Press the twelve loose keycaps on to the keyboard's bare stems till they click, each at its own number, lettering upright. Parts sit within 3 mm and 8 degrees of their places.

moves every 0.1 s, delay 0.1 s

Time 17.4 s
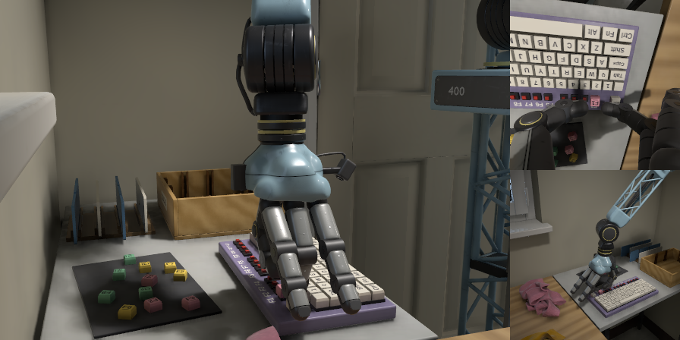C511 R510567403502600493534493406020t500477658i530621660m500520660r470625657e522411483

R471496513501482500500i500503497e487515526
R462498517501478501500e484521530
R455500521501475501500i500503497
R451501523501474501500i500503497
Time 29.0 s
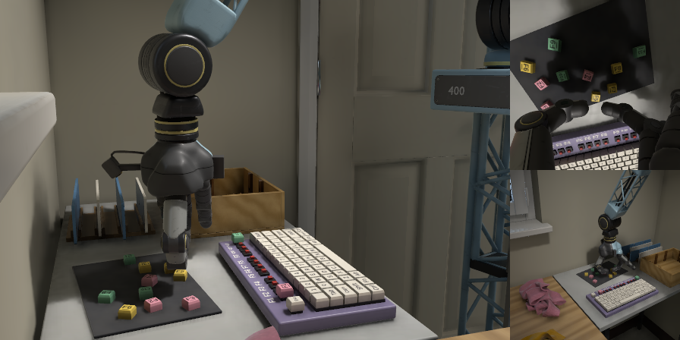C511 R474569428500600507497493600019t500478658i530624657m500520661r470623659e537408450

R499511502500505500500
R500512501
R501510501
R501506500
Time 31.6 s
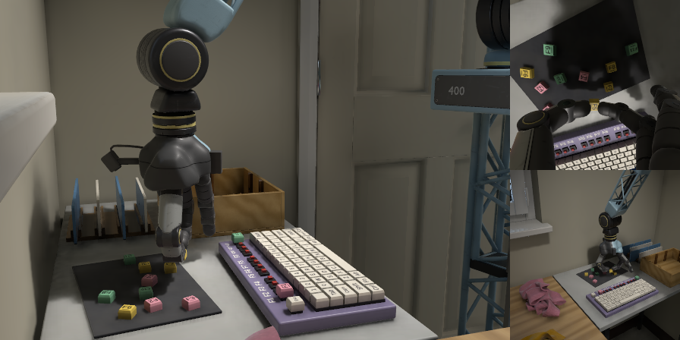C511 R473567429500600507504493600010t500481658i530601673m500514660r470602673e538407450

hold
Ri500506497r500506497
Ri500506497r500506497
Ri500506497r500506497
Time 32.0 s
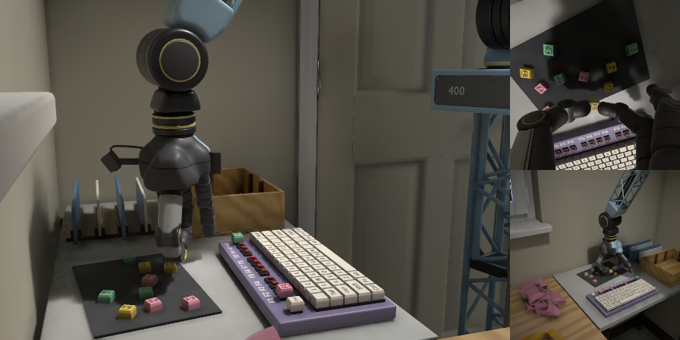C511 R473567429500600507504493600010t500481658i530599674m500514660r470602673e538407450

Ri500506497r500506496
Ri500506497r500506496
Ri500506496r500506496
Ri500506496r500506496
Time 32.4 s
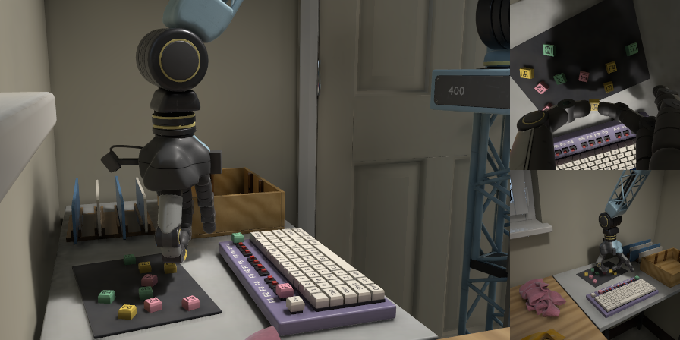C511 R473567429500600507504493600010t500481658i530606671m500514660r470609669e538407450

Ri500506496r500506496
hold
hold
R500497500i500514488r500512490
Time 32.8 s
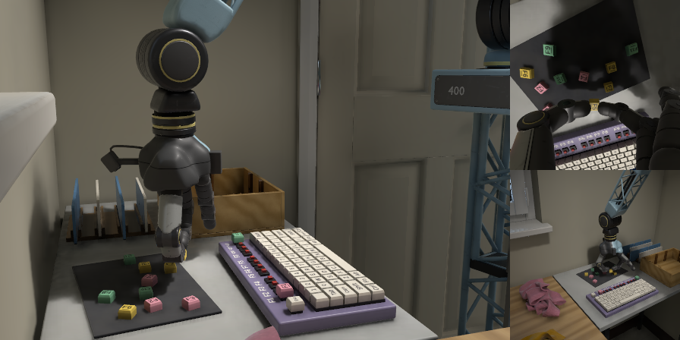C511 R473567429500600507504493600010t500481658i530612667m500514660r470615665e538407450

R501493500500499500500
R503489500500495500500
R506488499499489500500
R510490498498479500500i500502499
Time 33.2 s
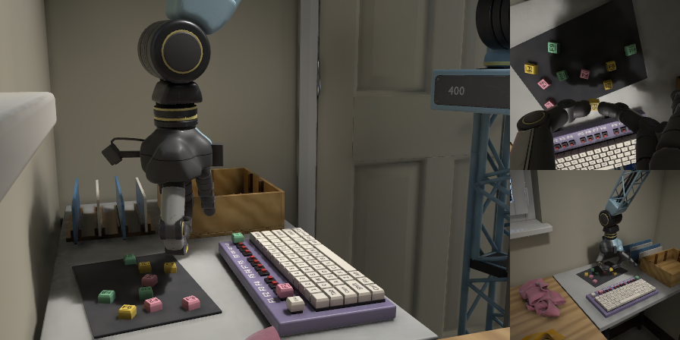C511 R474564429500600507498493600010t500481658i530625656m500514660r470626656e539405450

R515494498498471499500e500487519
R519498497498465499500e498489522
R523500496498460499500e497489523
R526500495497458498500
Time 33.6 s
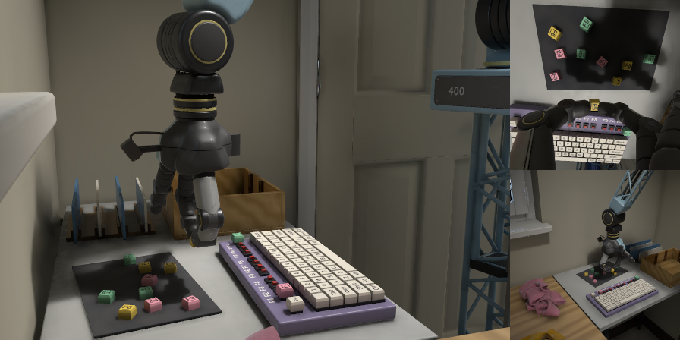C511 R480562428498600504461496592010t500481658i530627655m500514660r470626656e540399458

R526499495498458498500
R526500496498458497500
R526500495499458497500
R524500495499458497500
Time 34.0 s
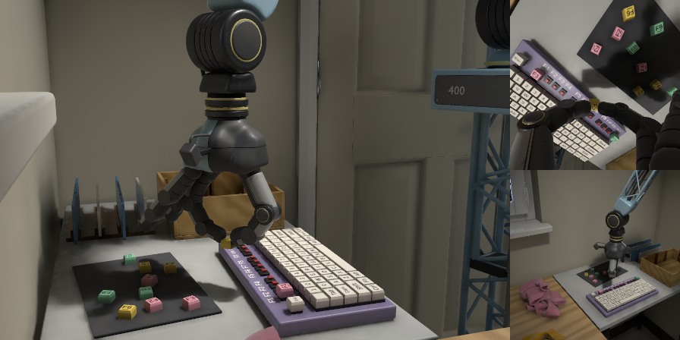C511 R493562425501600500409500542010t500481658i530626655m500514660r470626655e538395467

R523500495499459496500e491502520
R519501496500464497500e490505517
R514503498500471497500e492505511
R510503497500481498500e494505506
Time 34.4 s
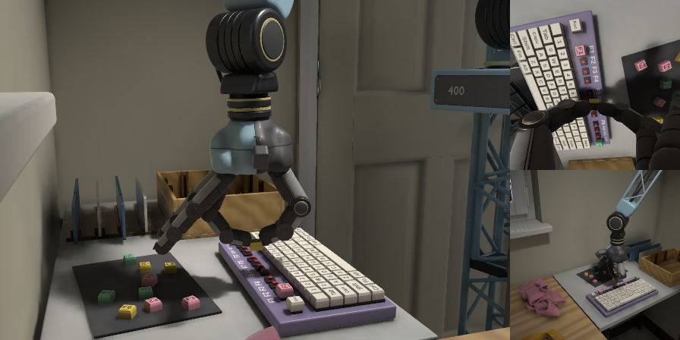C511 R502562424504600501401504485010t500481658i530626655m500514660r470626655e536396474

R506502499500489499500
R503501500500495499500
hold
hold
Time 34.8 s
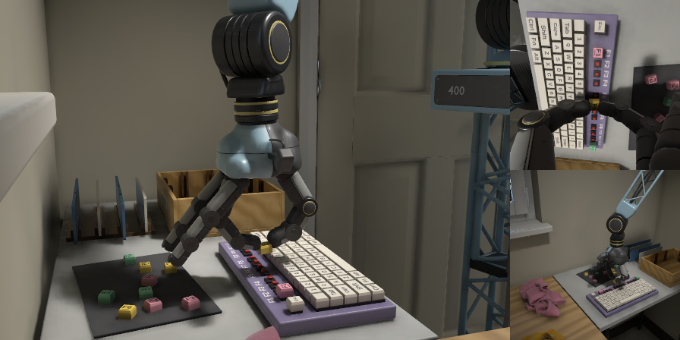C511 R504563423506600502405506470010t500481658i530626655m500514660r470626655e534397475

hold
R499504500
R498508500
R498511500
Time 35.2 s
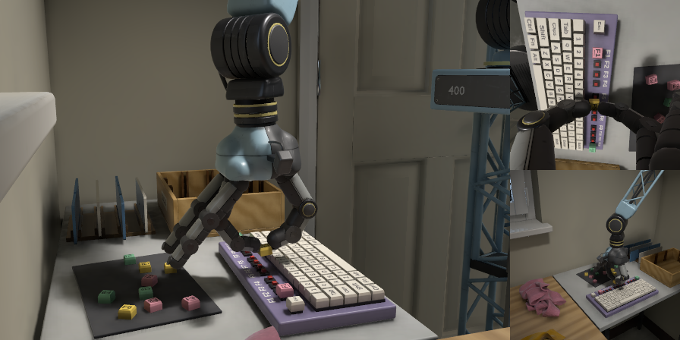C511 R504564423506600502405506470010t500481658i530626655m500514660r470626655e533398475

R499512501
R500510501
R500507500
R500505500
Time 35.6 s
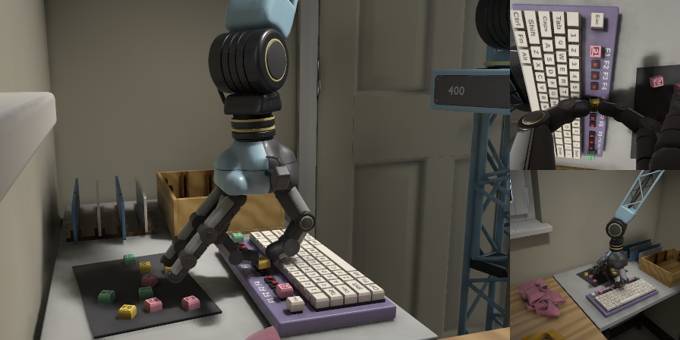C511 R503569423506600502405506470010t500481658i530626655m500514660r470626655e531401474

R501504500
hold
hold
Rt500503499m500495498
Rt500499500m500499500
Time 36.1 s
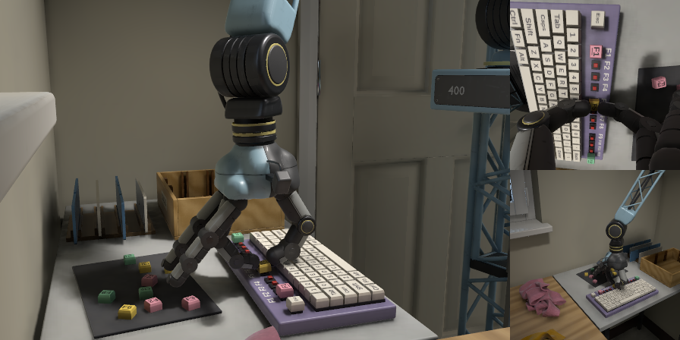C511 R504570423506600502405506470010t500481658i530626655m500514660r470626655e531402473

Rm500501500
hold
Rt500498500m500502500
Rm500502500
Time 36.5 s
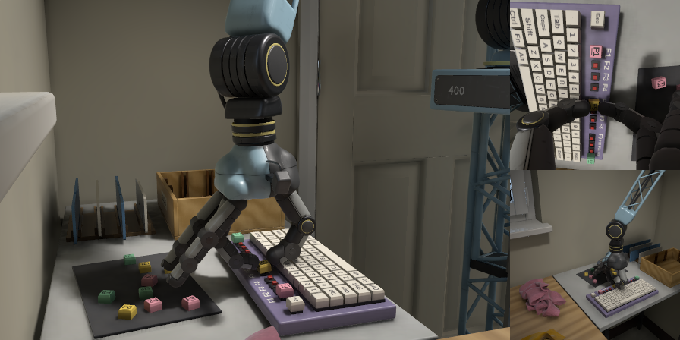C511 R504570423506600502405506470011t500480658i530626655m500515660r470626655e531402473

Rt500496500m500503500
Rt500495501
Rt500495501
hold
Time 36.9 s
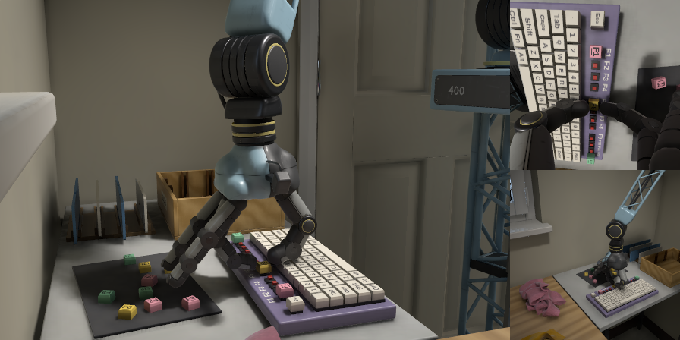C511 R503570423506600502405506470017t500478657i530626655m500518661r470626655e531402473

R500499500t500496501
R500498500
R499496500
R496494499500500501500t500501501m500501500
R488494498500500502500t500503500i500499501r500499501
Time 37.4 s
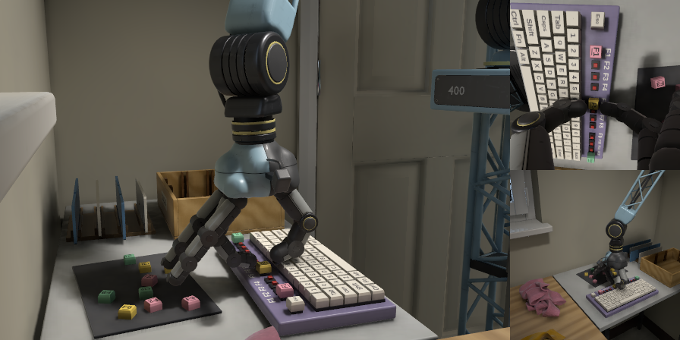C511 R503569423506600502405506470020t500475658i530626655m500518661r470626655e531401473

R478497495500500502500t500504500
R468499493499500503500
R459500491499500504500i500499501r500499501
R453499489499500504500
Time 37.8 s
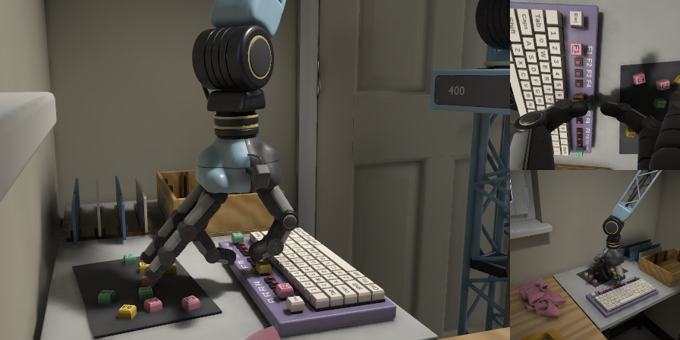C511 R494567421503600501405503470018t500478658i530626656m500519661r470626656e530403473

R451499488498500504500e487518502
R454501489498500505500e487518502
R459502491499500505500
R468502493499500504500
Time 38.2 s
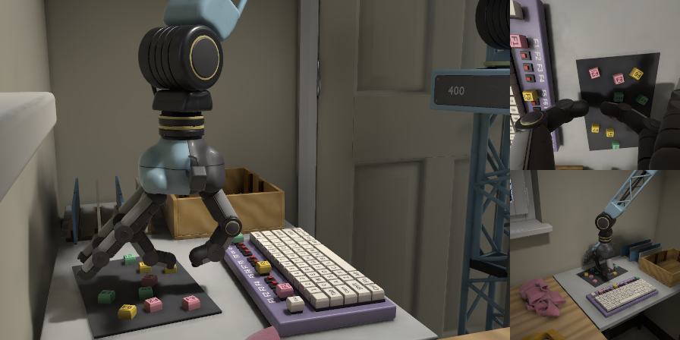C511 R474567416498600499405497470017t500478658i530625657m500519661r470625657e525410474

R480502496499500503500
R489501498
hold
hold
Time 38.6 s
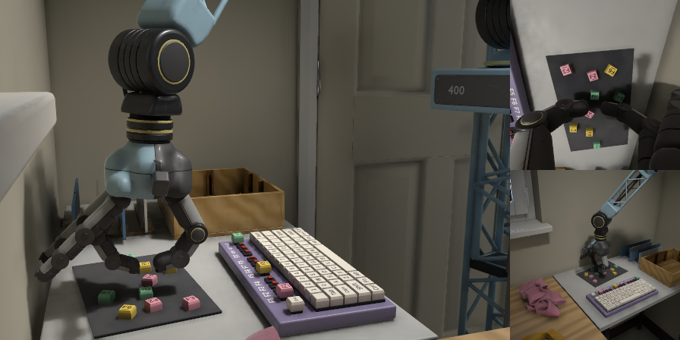C511 R464568414494600498405494470017t500478658i530625657m500519661r470625657e522415473

hold
hold
R501505499
R501511498
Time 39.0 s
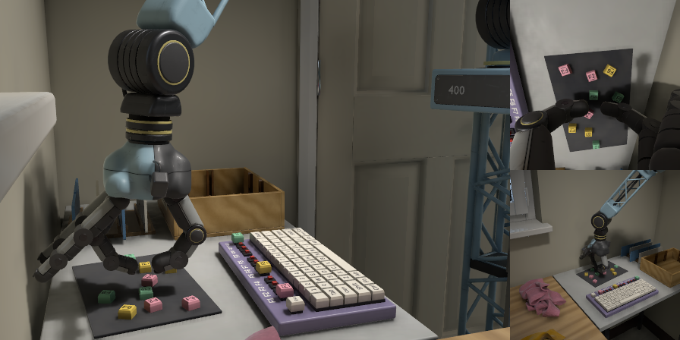C511 R464568413493600498405493470017t500478658i530625657m500519661r470625657e522415473

R501514498
R500513498
R500510500
R500507500
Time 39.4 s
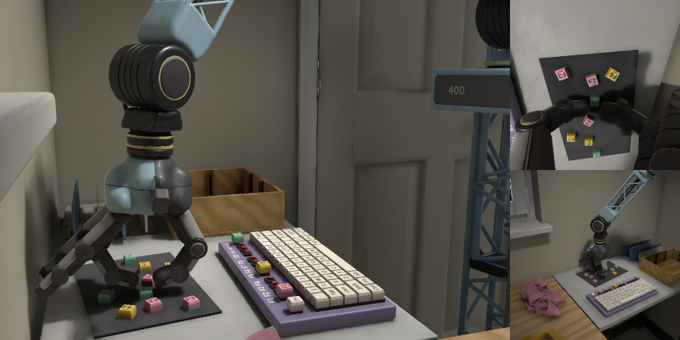C511 R464573413494600498405493470017t500478658i530625657m500519661r470625657e521418471

hold
hold
hold
hold
Rt500502500m500497500
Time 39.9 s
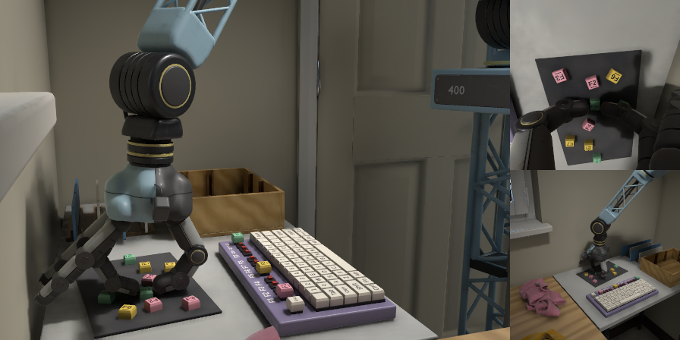C511 R464575413493600498405493470017t500478658i530625657m500519661r470625657e520420470

Rt500505500m500494500
hold
Rt500505499m500494499
Rt500500499m500498499
Rt500501498i500498501m500495497r500498501
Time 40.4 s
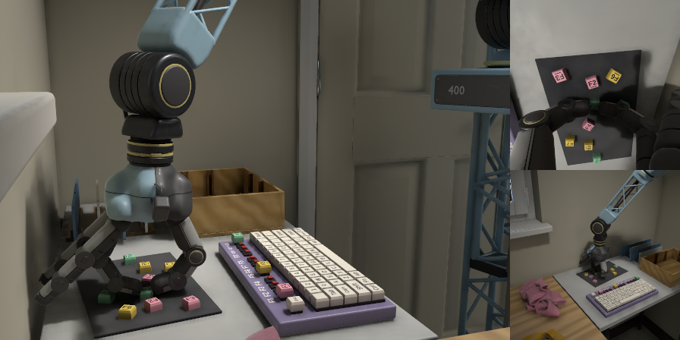C511 R464575413493600498405493470010t500482659i530625657m500515661r470625657e521419470

Rt500502497i500495504m500493496r500495504
R500497501t500504497i500493506m500492496r500493506
R501491501t500505498i500492506r500492506
R503483502500504500500i500492506m500492496r500492506
R506477505500509500500t500506497i500492506m500491495r500492506
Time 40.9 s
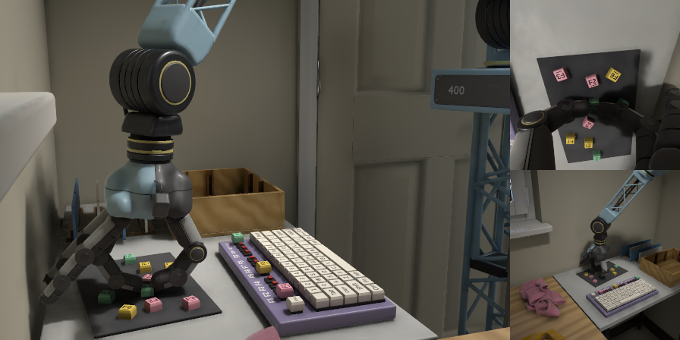C511 R464574413493600498405493470010t500481658i530618662m500514660r470618662e521418471

R511475512500517500500i500492505r500492505
R517478519500526500500i500492505r500492505
R524485526500534500500i500492505r500492505e522471496
R530492531500539499500i500492505r500492505
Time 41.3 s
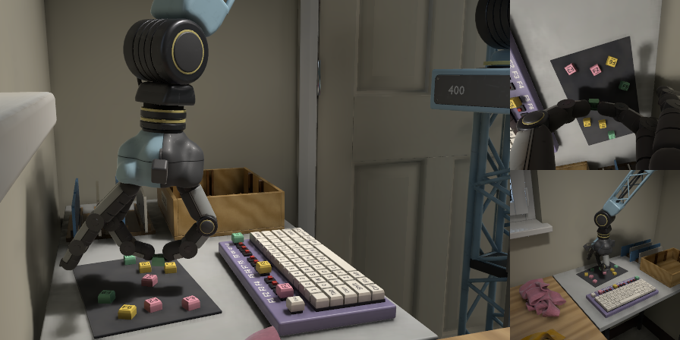C511 R468564418493600500400493495010t500481658i530608669m500514660r470608669e528407470

R532497535500541499500i500492505r500492505
R533499535500541500500i500493504m500491496r500492504
R533500535500541500500
R532500534500541499500
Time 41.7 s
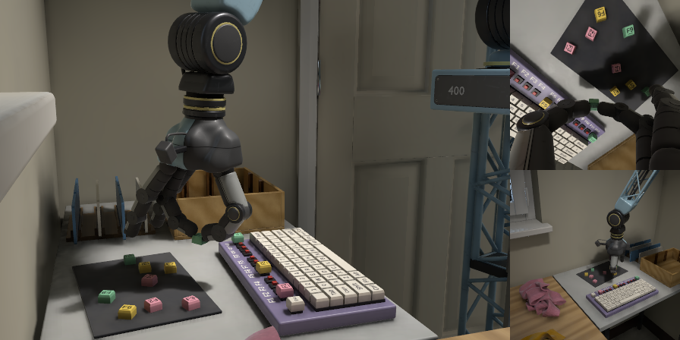C511 R482562433494600503416493554010t500481658i530600674m500514660r470600674e538396467

R527502529501538499500i500498501r500497501
R522503523501532499500
R514502516501523499500
R508502511500514500500
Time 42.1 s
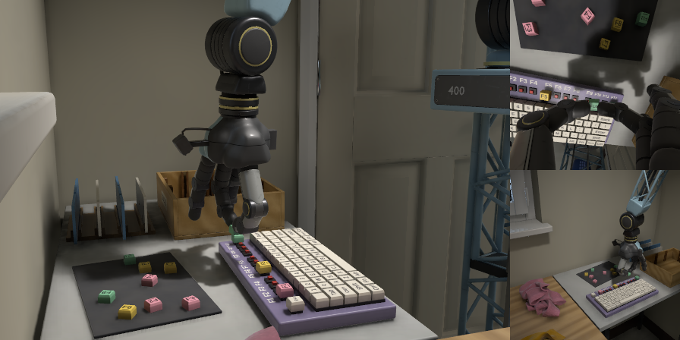C511 R494562446497600506458493591010t500481658i530597676m500514661r470595676e545391463

R504502504500506500500
hold
R500500500
hold
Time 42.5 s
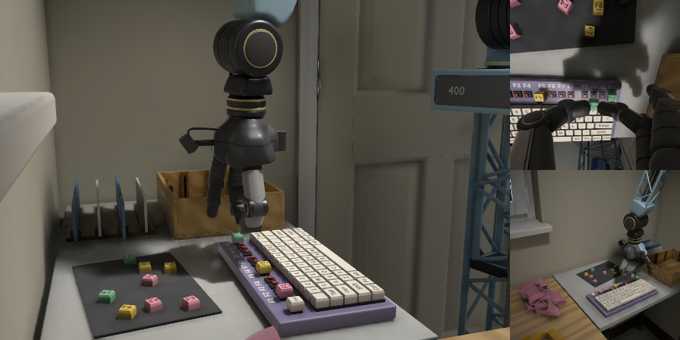C511 R496563448497600506471493595010t500481658i530597676m500514661r470594676e546390462

hold
R500504500
R499508500500499500500e493506502
R499511501
R499511501500499500500
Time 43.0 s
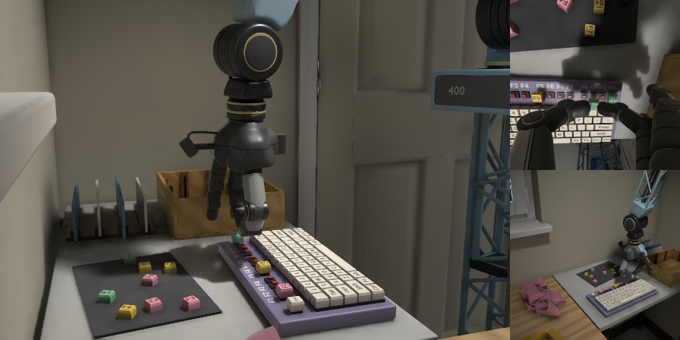C511 R496565449498600507470493595010t500481658i530597676m500514661r470594676e544392462

R500509500
R500507500
R500504500
R500503500
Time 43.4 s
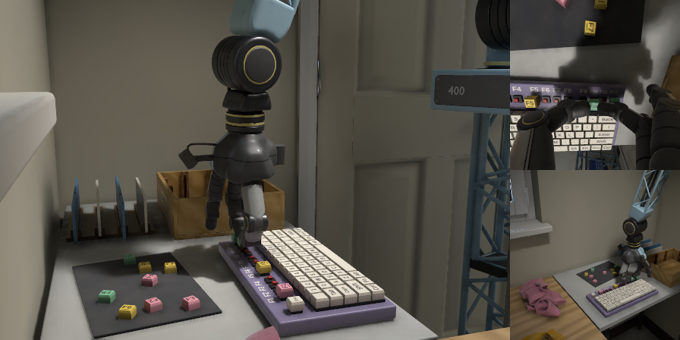C511 R496569449498600507469493595010t500481658i530597676m500514661r470594676e542395461

hold
hold
hold
Rt500505498m500493497
Rt500502499m500498499
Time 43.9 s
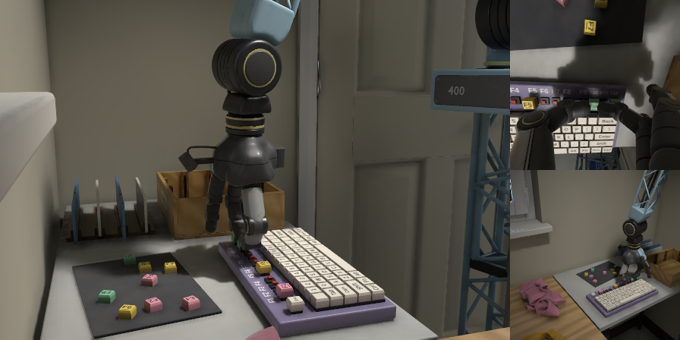C511 R496569449498600507469493595010t500481658i530597676m500514661r470594676e541395461

Rt500499500m500501500
hold
Rt500498500m500501500
Rt500497500i500508496m500504500r500509496
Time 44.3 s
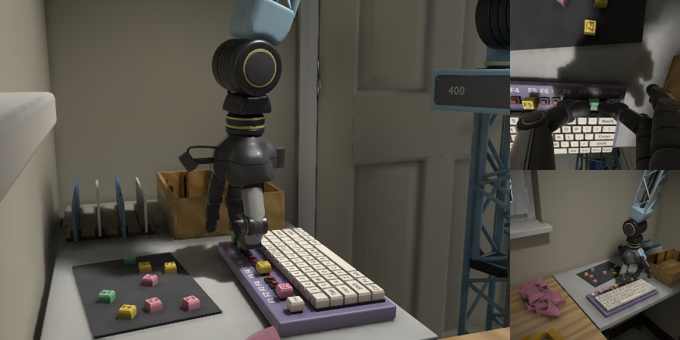C511 R496569449498600507469493595010t500480658i530597676m500514661r470594676e541395461

Ri500516491m500505500r500517491
Rt500499500i500521487r500520488
Ri500517488r500516490
Ri500513490r500515489
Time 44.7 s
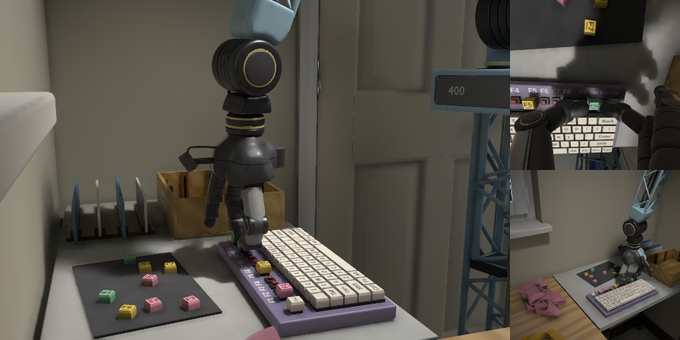C511 R496569449498600507469493595017t500478658i530611668m500518661r470608669e541395461

R499500500t500501500
R495498498i500505495r500507494
R490497495m500500499
R480495491i500503497
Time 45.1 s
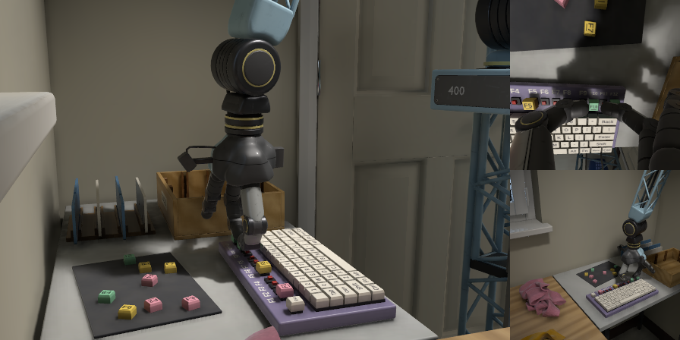C511 R495569448498600507469493595017t500479658i530622660m500519661r470623659e541395461

R471495488i500503497
R465497486499501499500i500503497
R463499485497502499500i500503497
R464500485496503499500i500503497
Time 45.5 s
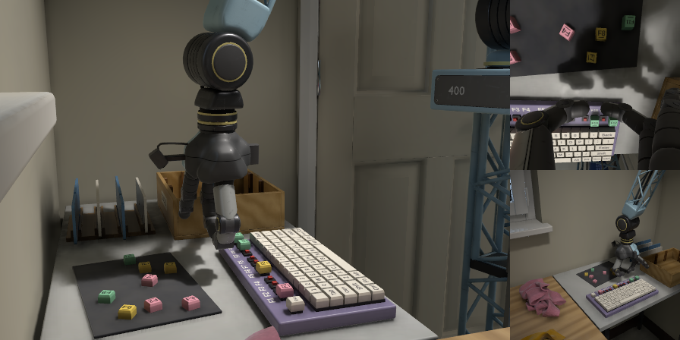C511 R484567443498600506470494595017t500479658i530619662m500519660r470624657e538399461

R468502487496503500500i500503497
R476502490497502500500i500503497
R485502495498502500500i500503497e490509508
R493501498e494504508
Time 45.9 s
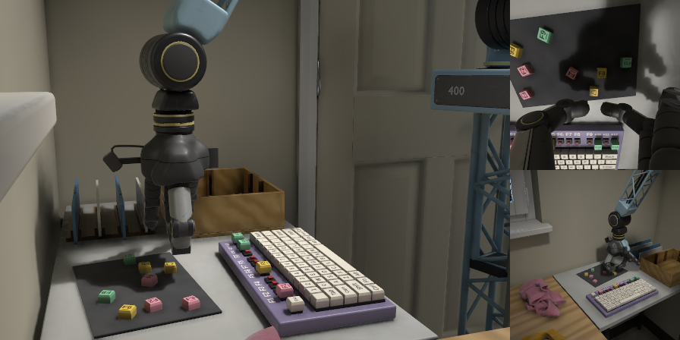C511 R470568437500600501473499596017t500479658i530617664m500519660r470624657e532405464

Ri500505496e498501503
R500500500499500500500
hold
Ri500505496
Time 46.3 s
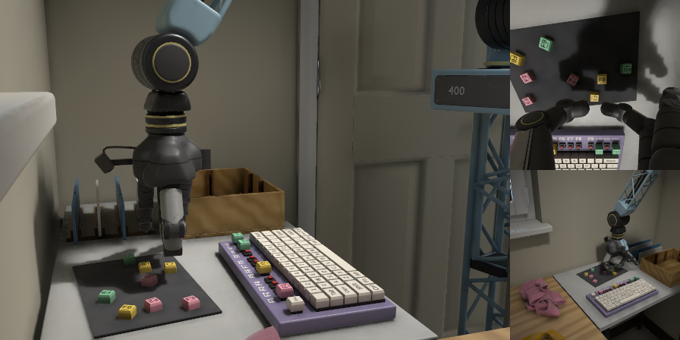C511 R468568437500600500474500597017t500479658i530618663m500519660r470624657e530406466

Ri500505496
R500505499
R500510500
R500513500
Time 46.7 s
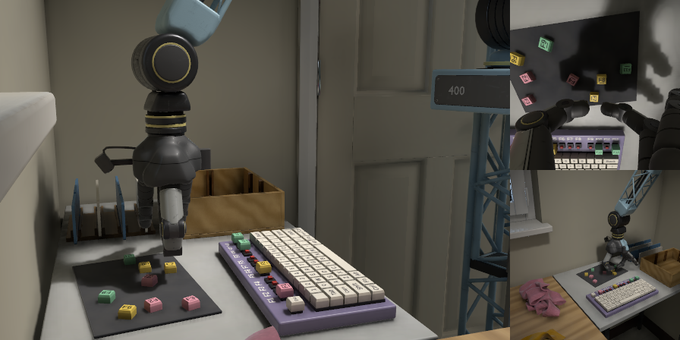C511 R468569437500600500474500597017t500479658i530623658m500519660r470624657e530407466

R500513500
R500510500
R500506500
R500502500
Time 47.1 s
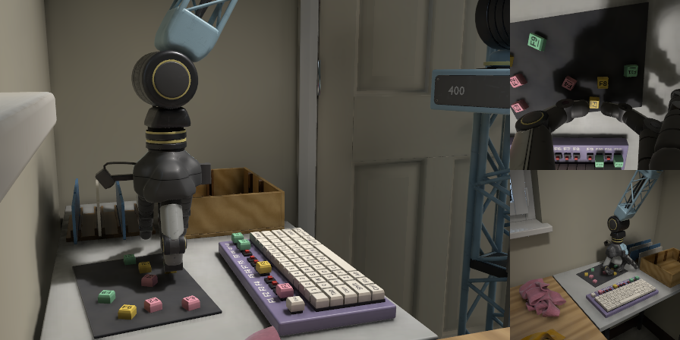C511 R468575437500600500474500597017t500479658i530625657m500519660r470624657e528411465

hold
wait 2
R500500500t500504500m500497500
Rt500505500m500495500
hold
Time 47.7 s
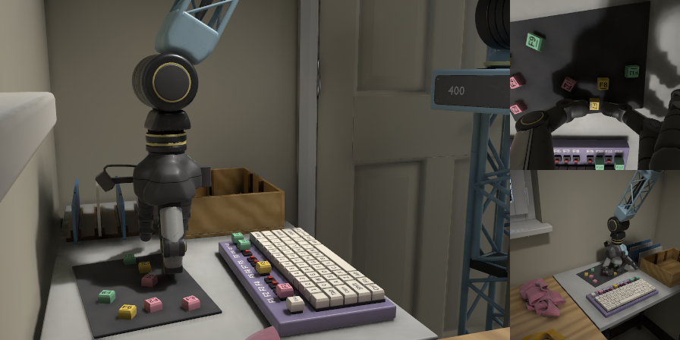C511 R468575437500600500474500597016t500479658i530625657m500519660r470624657e527411465

Rt500504500m500495500
Rt500499499m500499499
Rt500501498i500498502m500496498r500498502
Rt500503497i500493506m500493496r500494505
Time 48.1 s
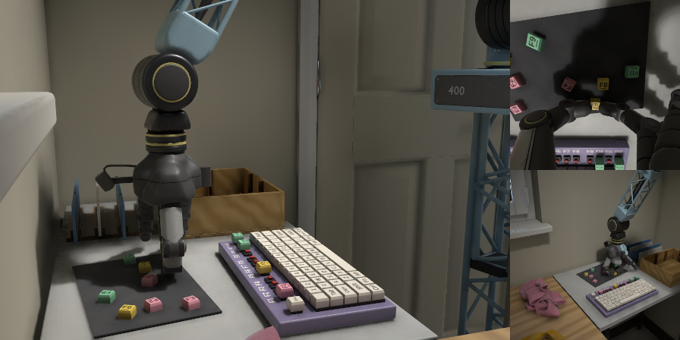C511 R468575437500600500474500597010t500483659i530625657m500516661r470624657e527411465

Rt500505497m500492496r500493506
R500498500i500492506r500492506
R500494500t500506497i500492506m500491496r500492506
R501487500500499500500i500492506r500492506
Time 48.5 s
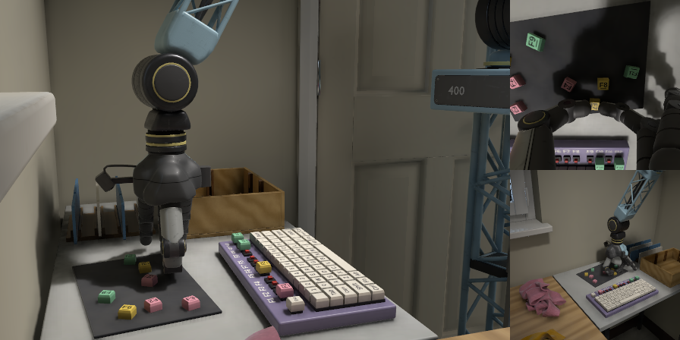C511 R468575437500600500474500597010t500482658i530618663m500515660r470618663e527411465

R503479500500496500500i500492505r500492505
R506475499500490500500i500492505r500492505
R511476499500482500500i500492505r500492505
R517482498499475499500i500492505r500492505
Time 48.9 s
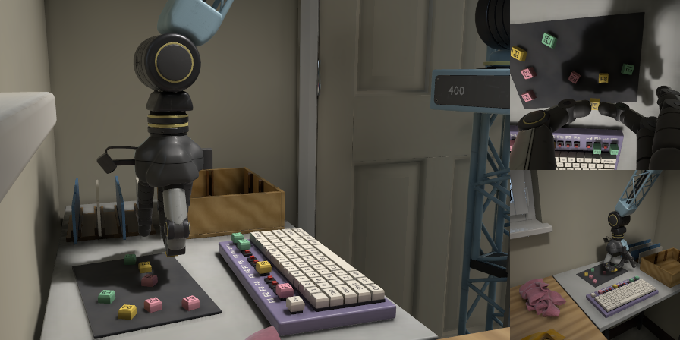C511 R469567437500600500467500594010t500482658i530608669m500515660r470608669e531405467

R521489497499469499500i500492504r500492504
R525496497499465499500
R528499496499463498500
R529500496500463498500i500496502r500496502e499495517
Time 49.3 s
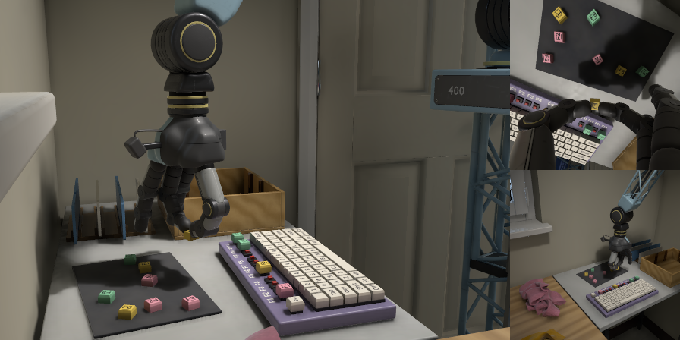C511 R478562435501600499429502571010t500482658i530599675m500515660r470599675e534398473

R529500496500463498500e499495515
R529500496499463498500e500496513
R527500496499463498500e500497511
R524501497500466498500e499499509
